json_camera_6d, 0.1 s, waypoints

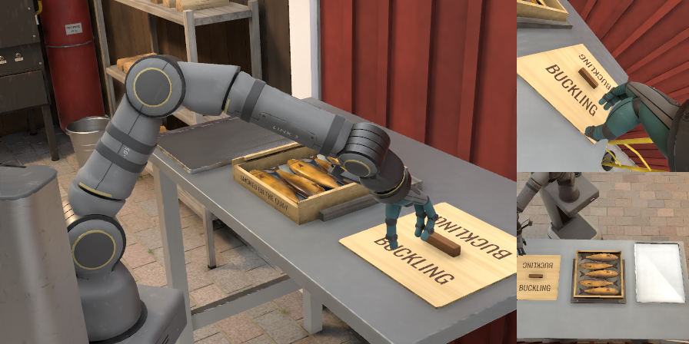R 246 108 1116, 5 91 40, 84 -26 47, 45, tips 13 10 104, 18 69 106, 3 68 105. Base. Camera 1525, -5 -91 -41
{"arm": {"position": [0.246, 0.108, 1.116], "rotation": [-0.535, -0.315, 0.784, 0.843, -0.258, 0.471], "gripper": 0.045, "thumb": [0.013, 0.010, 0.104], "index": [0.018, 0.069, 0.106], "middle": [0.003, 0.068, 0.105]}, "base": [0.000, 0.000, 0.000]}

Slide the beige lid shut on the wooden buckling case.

{"arm": {"position": [0.294, 0.091, 1.180], "rotation": [-0.535, -0.314, 0.785, 0.843, -0.259, 0.471], "gripper": 0.034, "thumb": [0.013, 0.016, 0.105], "index": [0.018, 0.062, 0.105], "middle": [0.003, 0.061, 0.105]}, "base": [0.000, 0.000, 0.000]}
